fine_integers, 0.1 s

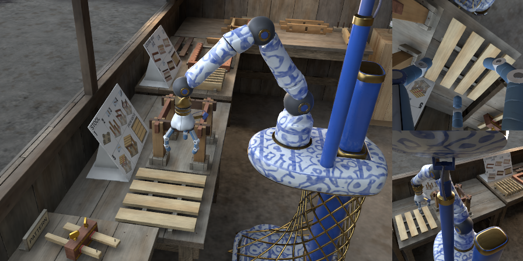R 484 141 976, 0 -3 -100, -1 100 -3, 98, tips 0 -57 147, 49 28 146, -49 28 147. Base. Camera 253 1371 1816, 12 -84 -53, -99 -16 3
48373,14113,97630,-156,31376,-531,9780,0,-5687,14666,4930,2840,14627,-4936,2835,14667,0,0,0

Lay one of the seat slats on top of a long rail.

51184,12246,94034,-8,31337,-346,9815,0,-5706,14665,4959,2860,14626,-4967,2851,14666,-1,8,1
